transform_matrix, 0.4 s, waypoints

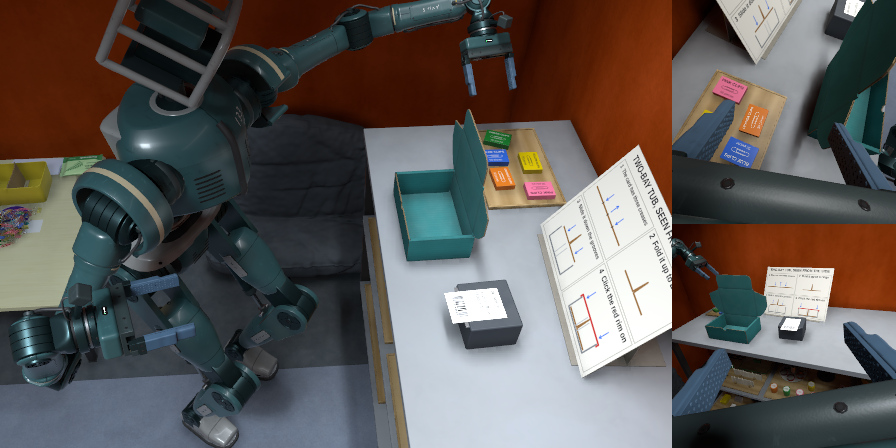R 281 -339 1154, 63 77 -11, 78 -60 18, 110. L 492 564 1063, 49 -52 -70, -73 -68 0, 92. Base. Camera 768 -724 1972, -32 59 -74, 88 48 0
right matrix: -0.070 0.777 0.625 0.281 0.199 -0.603 0.772 -0.339 0.977 0.178 -0.113 1.154; gripper: 0.110
left matrix: 0.474 -0.732 0.490 0.492 -0.513 -0.681 -0.522 0.564 0.716 -0.004 -0.698 1.063; gripper: 0.092
base: 0.000 0.000 0.000

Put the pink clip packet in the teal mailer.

right matrix: -0.070 0.777 0.625 0.280 0.199 -0.603 0.772 -0.339 0.977 0.179 -0.112 1.155
left matrix: 0.475 -0.731 0.489 0.492 -0.513 -0.682 -0.521 0.564 0.714 -0.004 -0.700 1.063
base: 0.003 0.011 -0.016
